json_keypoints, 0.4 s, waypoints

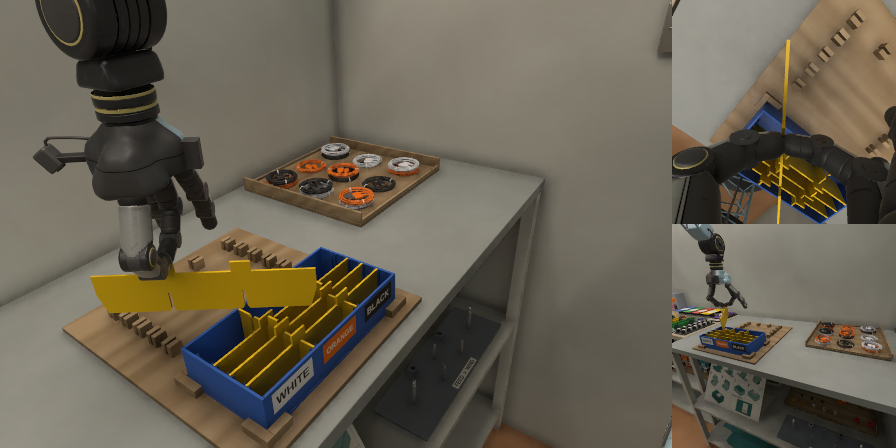R 664 280 1032, 2 2 -100, 70 -72 0, 0, tips 0 -11 158, 30 106 170, 0 8 160, -30 105 171. Base. Camera 180 476 1339, 62 -62 -49, -73 -68 -5
{"arm": {"points": [661.9, 277.7, 1152.3, 656.8, 287.3, 1032.4, 670.8, 273.0, 1032.3], "thumb": [0.0, -11.2, 158.2], "index": [30.3, 106.2, 170.2], "middle": [0.0, 7.7, 160.2], "ring": [-30.3, 105.4, 170.7]}, "base": [0.0, 0.0, 0.000]}

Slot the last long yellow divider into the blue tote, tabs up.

{"arm": {"points": [646.0, 247.8, 1153.3, 638.5, 257.1, 1033.4, 656.3, 247.9, 1033.3], "thumb": [0.0, 2.9, 149.3], "index": [30.3, 102.3, 172.7], "middle": [0.0, -14.3, 144.5], "ring": [-30.3, 101.3, 172.5]}}
